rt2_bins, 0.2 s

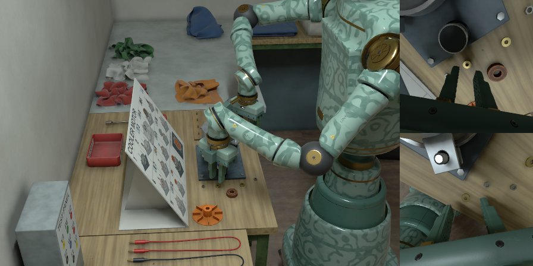R 382 -74 41, -1 1 -100, 70 -72 -1, 45. L 508 176 42, 1 -1 -100, -70 72 -1, 24. Base. Camera 634 1358 946, -5 -84 -53, -100 7 -1

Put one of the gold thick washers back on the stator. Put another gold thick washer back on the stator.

0 128 128 117 128 128 128 200 128 128 117 128 128 128 198 128 128 128
